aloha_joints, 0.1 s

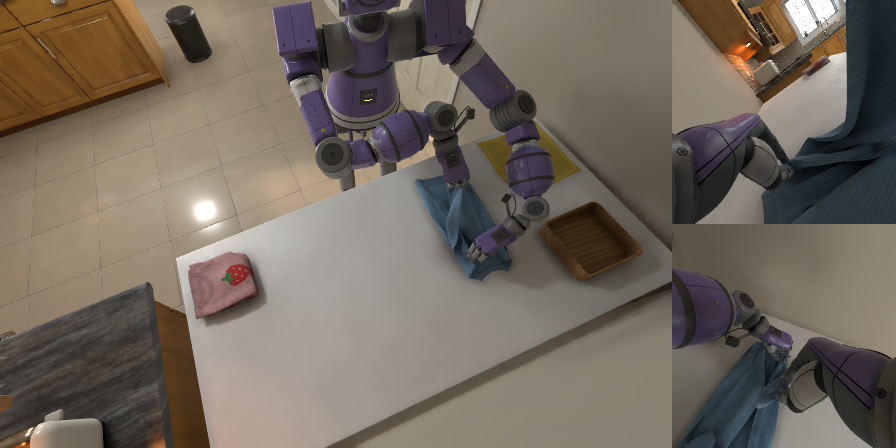R joints 85 -4 -84 103 36 -95 99, 366 206 1002, -10 21 -97, 99 9 -8, 0, tips 15 41 123, 16 56 124, 7 45 63, -11 43 56. L joints 62 43 -57 54 -55 56 88, 540 239 840, 13 -28 -95, -37 88 -31, 0, tips 16 -41 123, 17 -56 125, 7 -45 63, -10 -43 56. Torso joints 493. Base. Camera 888 -149 1833, -47 -2 -88, 13 99 -9
[1.076, 0.754, -0.988, 0.938, -0.963, 0.975, 1.542, 0.00, 0.016, -0.041, 0.123, 0.017, -0.056, 0.125, 0.007, -0.045, 0.063, -0.010, -0.043, 0.056, 1.487, -0.075, -1.474, 1.800, 0.625, -1.651, 1.719, 0.00, 0.015, 0.041, 0.123, 0.016, 0.056, 0.124, 0.007, 0.045, 0.063, -0.011, 0.043, 0.056, 0.493, 0.000, 0.000, 0.000]

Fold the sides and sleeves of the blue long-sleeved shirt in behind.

[1.075, 0.752, -0.988, 0.933, -0.962, 0.977, 1.539, 0.00, 0.020, -0.072, 0.106, 0.022, -0.024, 0.106, 0.007, -0.045, 0.063, -0.010, -0.043, 0.056, 1.517, -0.083, -1.503, 1.792, 0.662, -1.662, 1.869, 0.00, 0.020, 0.073, 0.106, 0.023, 0.024, 0.106, 0.006, 0.045, 0.063, -0.011, 0.043, 0.056, 0.493, 0.000, 0.000, 0.000]
